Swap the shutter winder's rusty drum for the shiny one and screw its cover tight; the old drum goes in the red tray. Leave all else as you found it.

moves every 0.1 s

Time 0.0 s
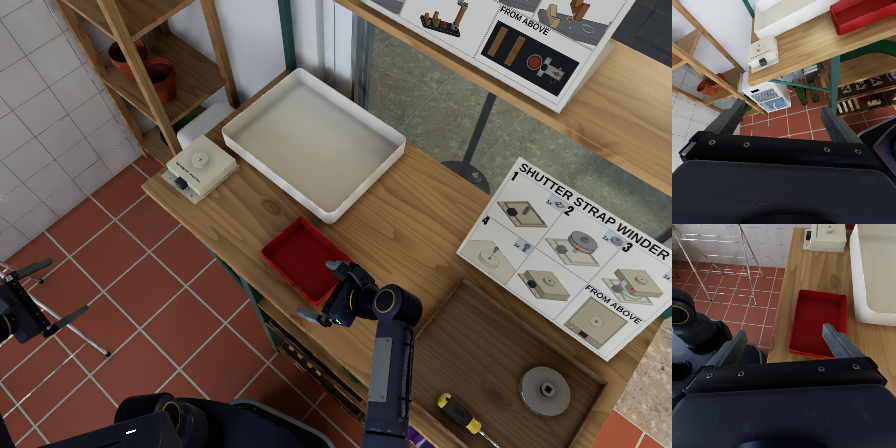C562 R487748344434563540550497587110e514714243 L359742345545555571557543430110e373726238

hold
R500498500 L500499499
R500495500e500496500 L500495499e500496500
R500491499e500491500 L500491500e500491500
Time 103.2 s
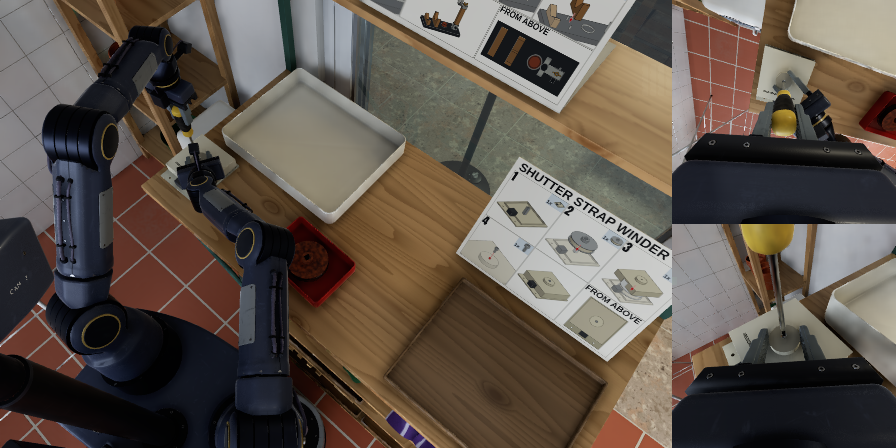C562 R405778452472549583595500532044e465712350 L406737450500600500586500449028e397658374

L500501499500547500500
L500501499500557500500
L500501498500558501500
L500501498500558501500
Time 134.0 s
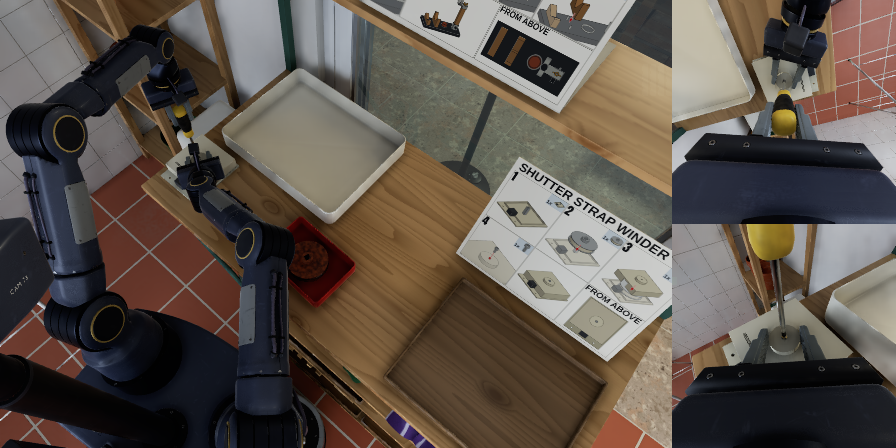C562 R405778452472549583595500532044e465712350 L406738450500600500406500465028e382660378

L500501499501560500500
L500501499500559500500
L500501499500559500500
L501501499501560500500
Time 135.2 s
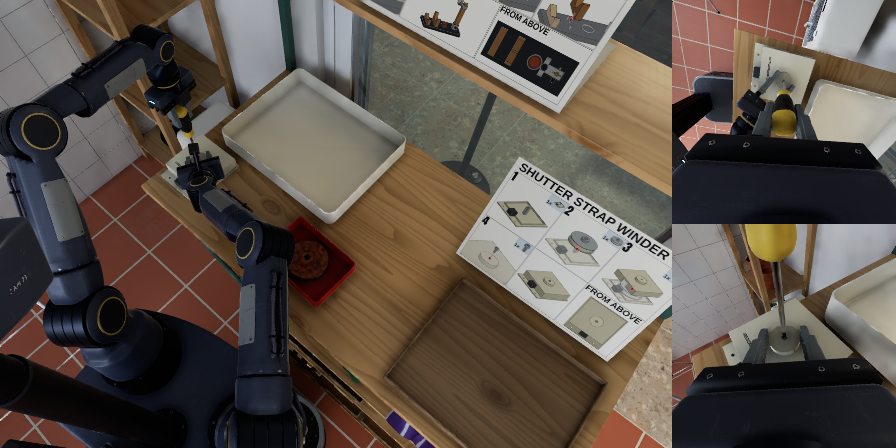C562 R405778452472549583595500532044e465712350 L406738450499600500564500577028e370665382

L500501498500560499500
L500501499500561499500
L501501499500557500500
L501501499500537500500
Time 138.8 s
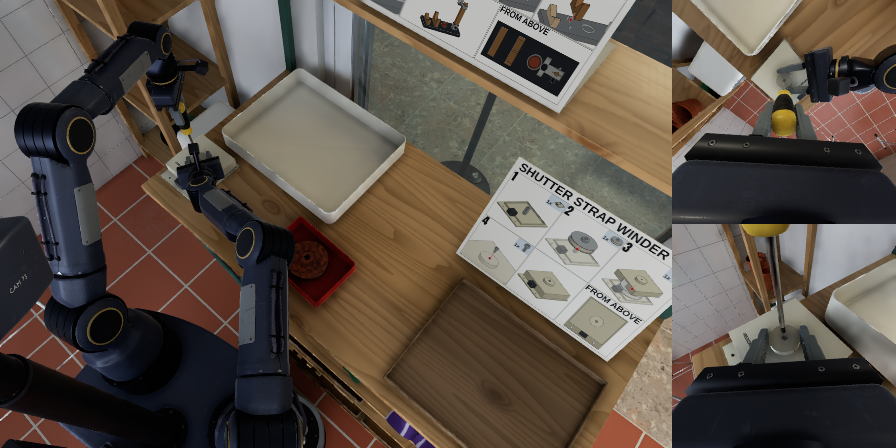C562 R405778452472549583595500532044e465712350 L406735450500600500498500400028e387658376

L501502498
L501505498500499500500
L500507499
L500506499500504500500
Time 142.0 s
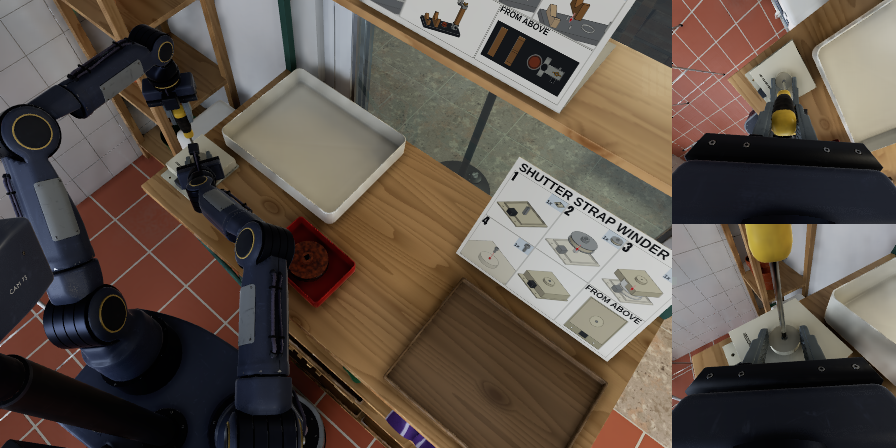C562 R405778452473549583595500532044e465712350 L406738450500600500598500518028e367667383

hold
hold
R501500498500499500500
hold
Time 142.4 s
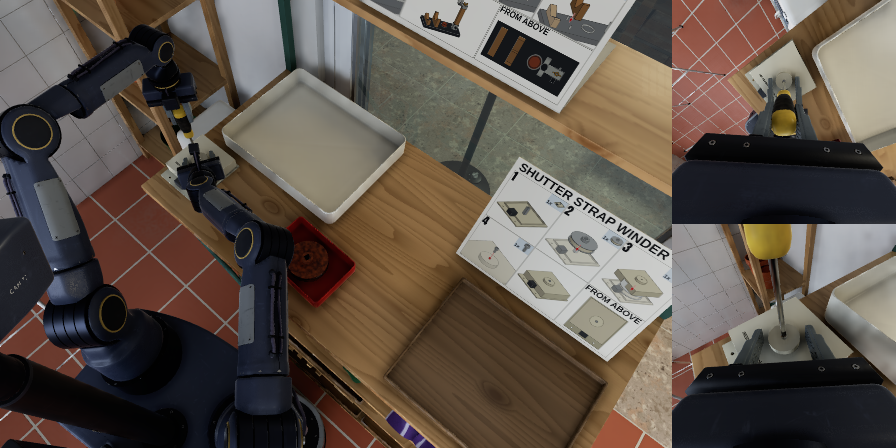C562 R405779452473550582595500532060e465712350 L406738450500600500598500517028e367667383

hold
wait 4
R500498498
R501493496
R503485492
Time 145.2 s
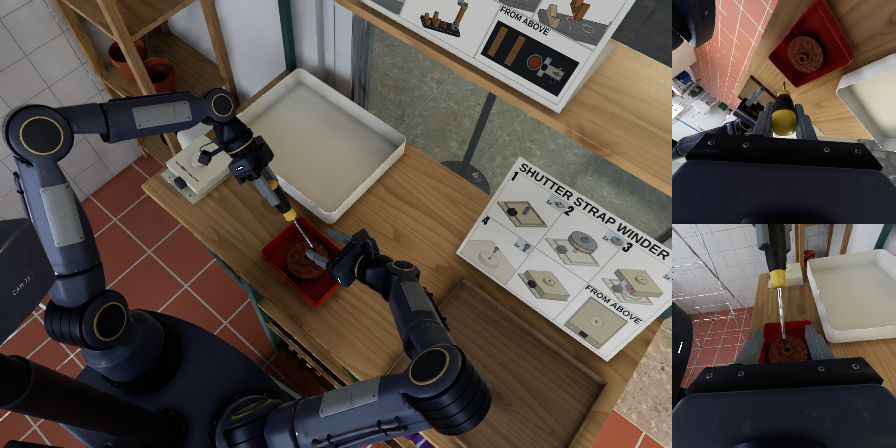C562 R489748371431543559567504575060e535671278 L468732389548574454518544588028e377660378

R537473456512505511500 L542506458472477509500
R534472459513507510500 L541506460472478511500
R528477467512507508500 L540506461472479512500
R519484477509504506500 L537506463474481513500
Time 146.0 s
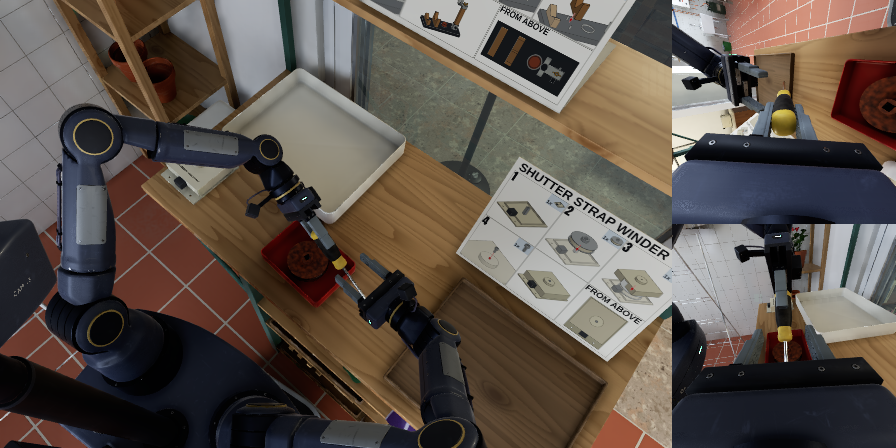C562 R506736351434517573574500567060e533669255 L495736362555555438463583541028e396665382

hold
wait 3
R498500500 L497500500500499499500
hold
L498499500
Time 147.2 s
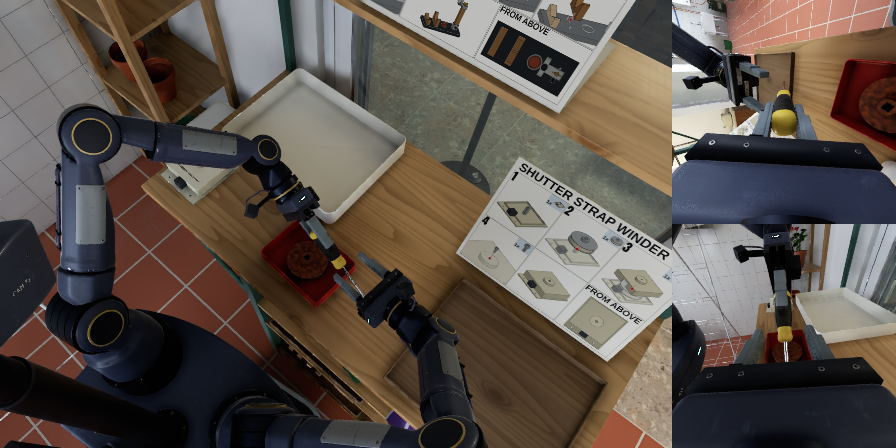C562 R505736351434517573574500567060e534670255 L494737363556555438463584540028e395665383

R485502513e508509507
R481503517
R481504518
R483503516
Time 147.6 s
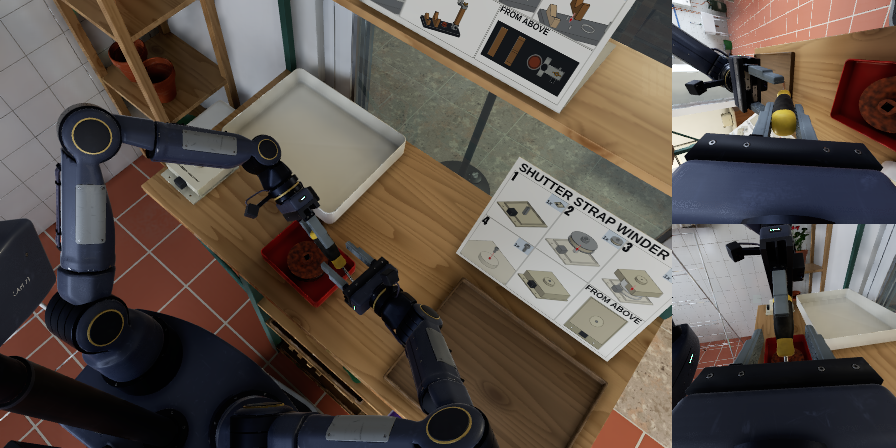C562 R498738359434517573574500567060e537673259 L494737363556555438463584540028e395665383

R489502510
R493501506
hold
hold
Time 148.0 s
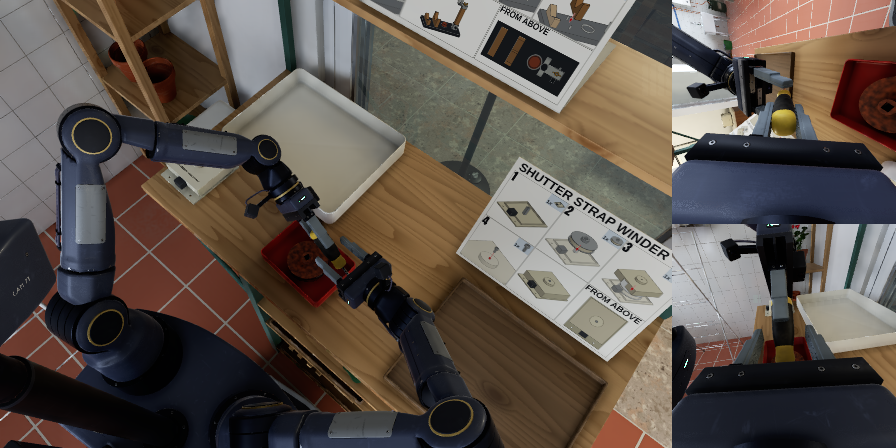C562 R496739362434517573574500567060e539675262 L494737363556555438463584540028e395665383

hold
R498499499500500499460
R498499499500500499460
R499499499500500500460
hold
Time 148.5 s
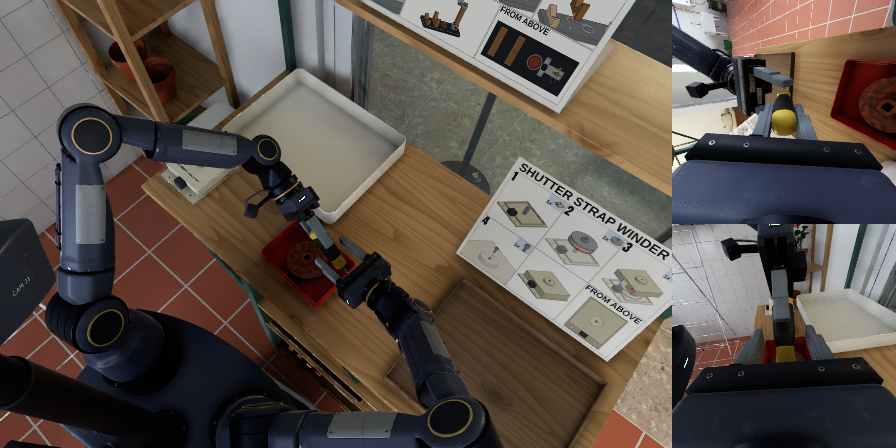C562 R495739362434518573574500567060e538675262 L494737363556555438463584540028e395665383

R499500500500500500460
R499500500500500500460
hold
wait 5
L499499499500501500524
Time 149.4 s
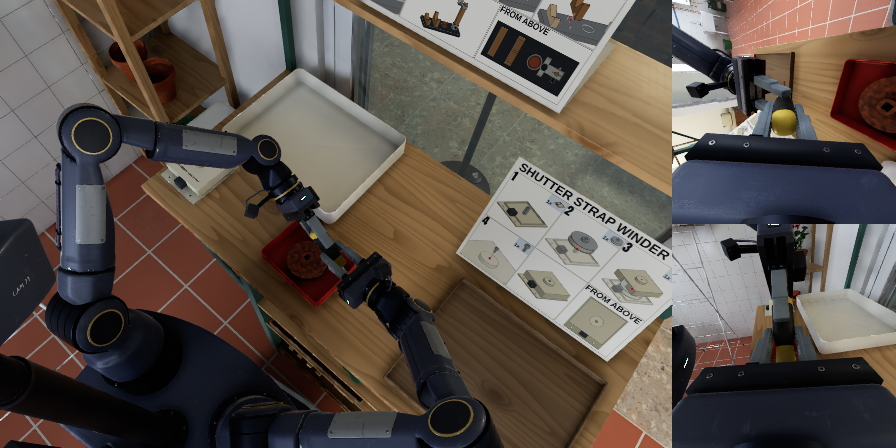C562 R496739362434517573574500567032e539675262 L494737363556555438463584540028e395665383

hold
hold
hold
hold
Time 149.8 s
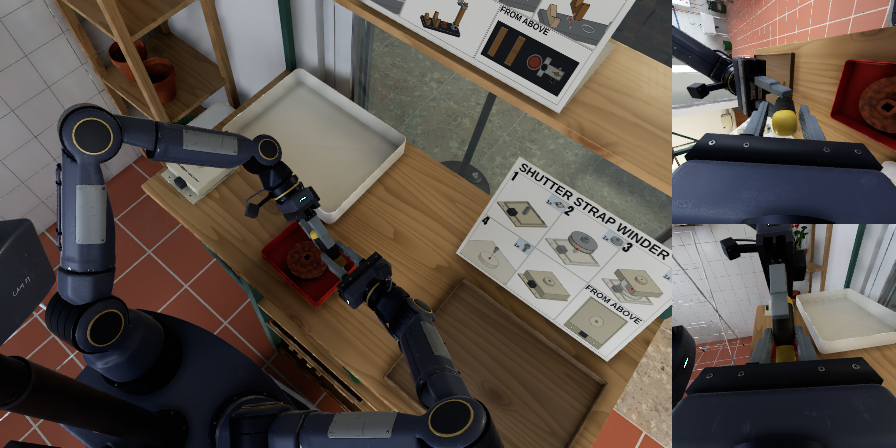C562 R496739362434518573574500567032e539675262 L494737363556555438463583541051e395665383

hold
hold
hold
R498499499 L493494505
L486488512
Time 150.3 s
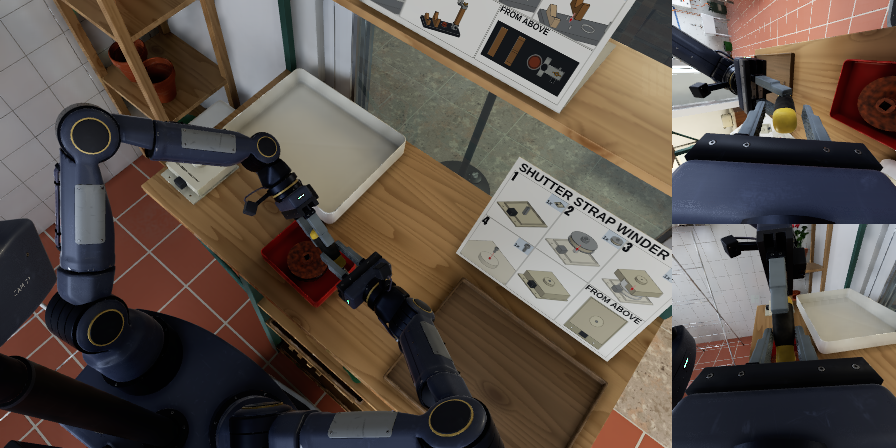C562 R496739362434518573574500567032e539675262 L493735364556555438463584541052e394665382

R500499497 L478480522
R504501494500500499500 L473474527
R514506483498499497500 L475477524
R526511472496499496500 L482483516
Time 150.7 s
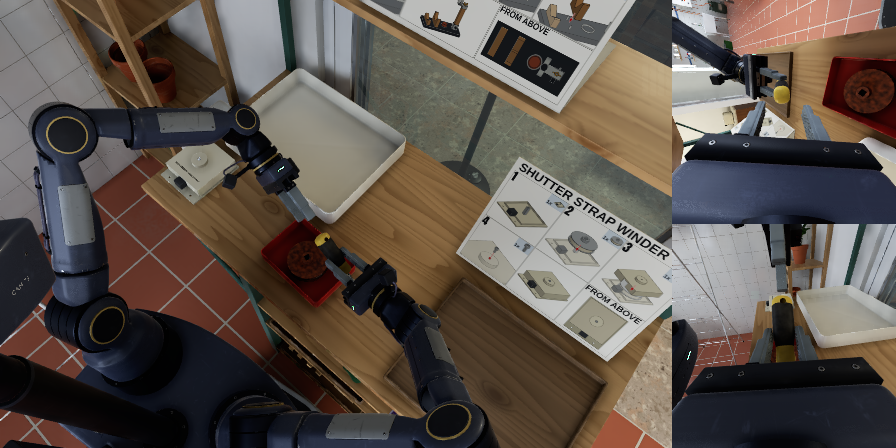C562 R500741357434521572574500568032e538674260 L483726375556555438463583541052e387662380

R535515463495499495500 L491492507
R541518457494498494500
R542518454494498493500
R541518455494498493500
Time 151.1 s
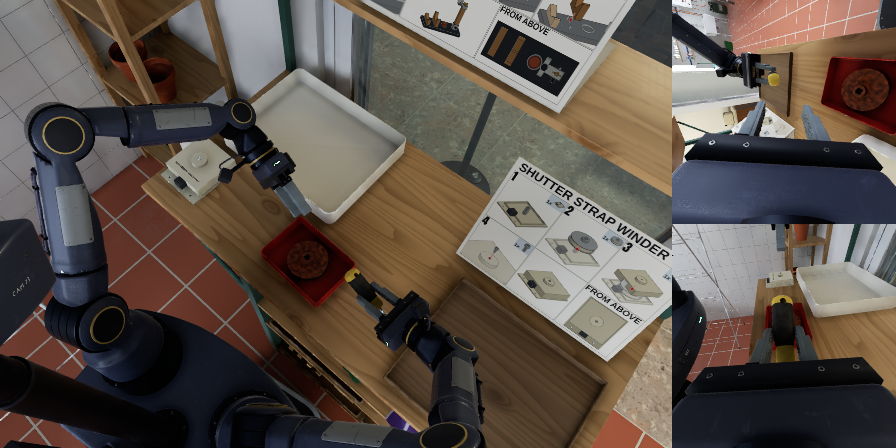C562 R516748339435532569572499569032e533669253 L482725376556555438463584541052e385661380

R542518454494498493500 L499499499
R542519454493498493500e500504488
R542519454493498493500
R542519454494498494500
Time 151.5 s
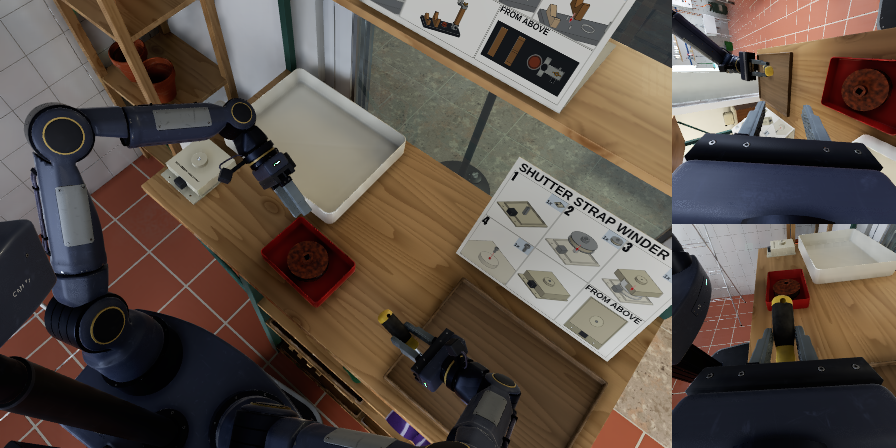C562 R534756319437545563570499571032e532670248 L482725376556555438463584541052e385661380

R542518454494498494500
R543519454494498493500
R543518454493498493500
R542518456494498493500
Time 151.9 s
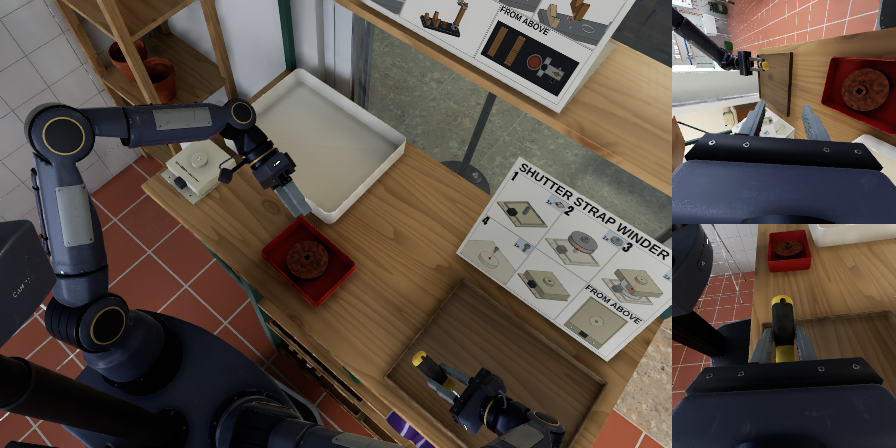C562 R552764299440556557568500573032e535674246 L482725376556555438463583541052e385661380

R539520458494499493500
R536523461494499494500
R525529472496499496500e513527494
R513533485498499497500
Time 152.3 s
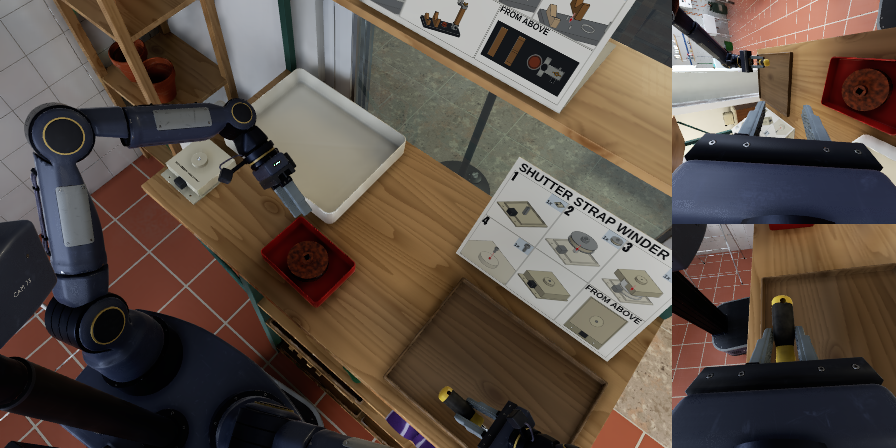C562 R565775284443563552567500574032e540684244 L482725376556555438463583541052e385661380

R505531495
R501526499
R499516500
R499508500
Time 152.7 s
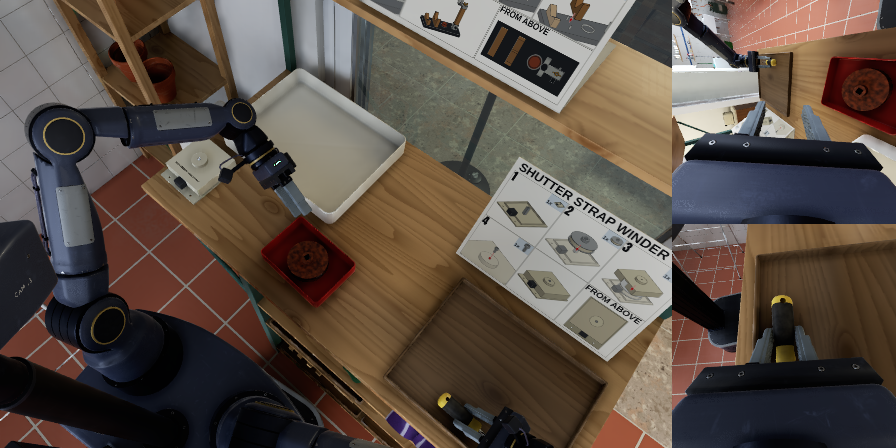C562 R566785284443564551567500574032e544692243 L482725376556555438463583541052e385661379

R499502500
hold
hold
R499499500500500500524
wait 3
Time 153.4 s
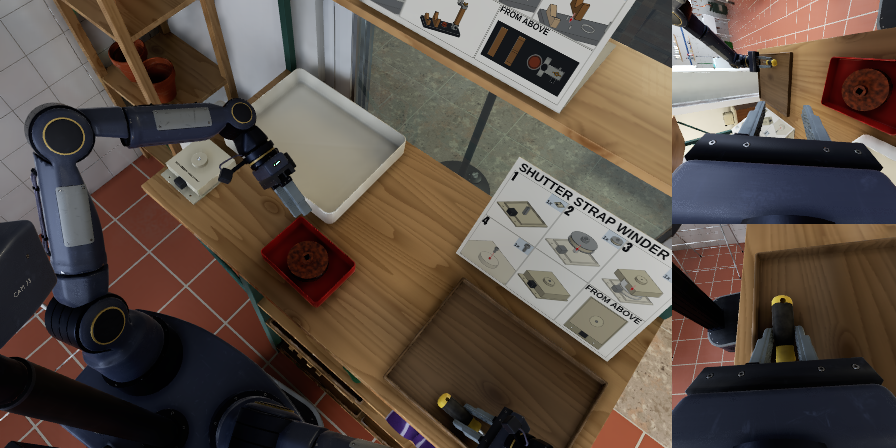C562 R566785284443564551567500574032e544692243 L482725376556555438463583541052e385661379

hold
hold
hold
hold
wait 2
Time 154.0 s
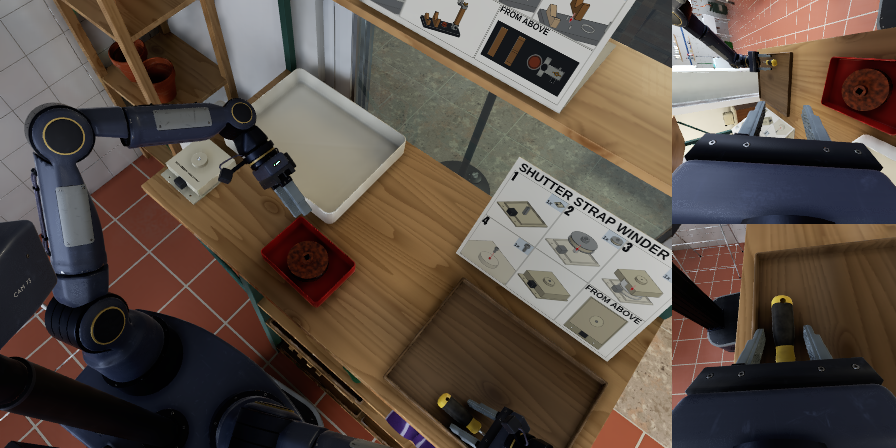C562 R566785284443564551567500574056e544692243 L482725376556555438463583541052e385661379

R498492500
R499483499
R503469497
R507460493
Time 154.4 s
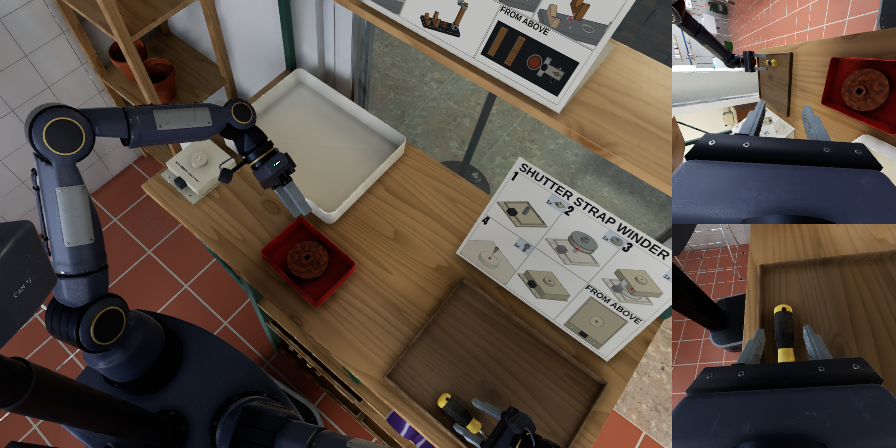C562 R566779283443565551567500574056e542688243 L482725376556555438463583541052e385661379

R513455487
R518455482
R517463483
R512474488
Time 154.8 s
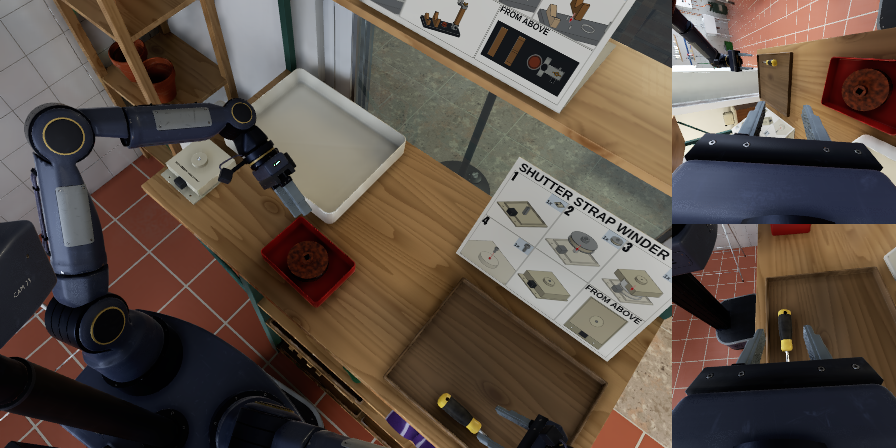C562 R573761277444565551567500574056e539682243 L482725376556555438463583541052e385661379

R506486494
hold
hold
hold
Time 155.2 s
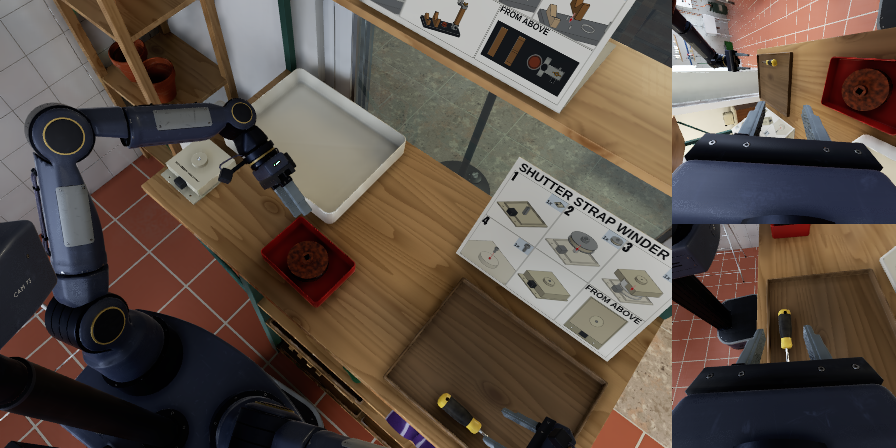C562 R575758275443564551567500574056e539682243 L482725376556555438463583541052e385661380

hold
hold
hold
hold
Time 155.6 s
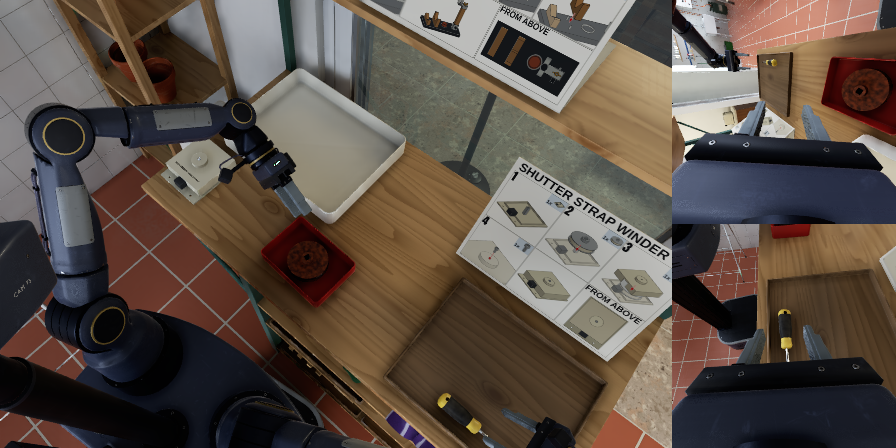C562 R575758275443564551567500574056e539682243 L482725376556555438463583541052e385661379

hold
hold
hold
hold
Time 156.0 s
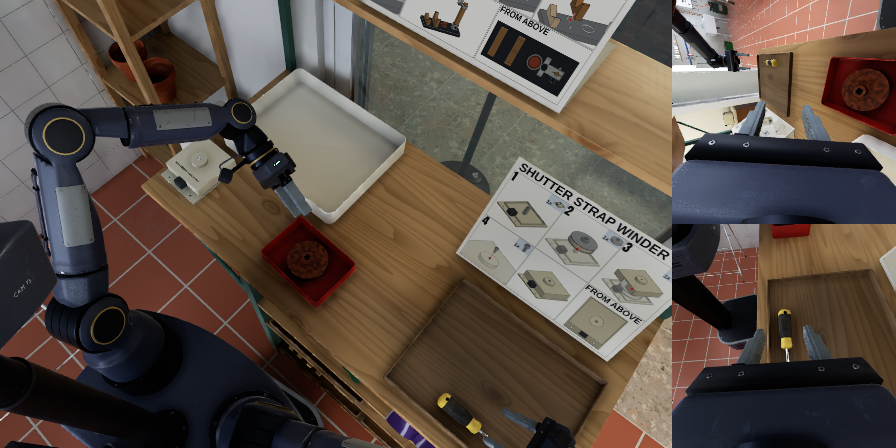C562 R575758275443564551567500574056e539682243 L482725376556555438463583541052e385661379

done
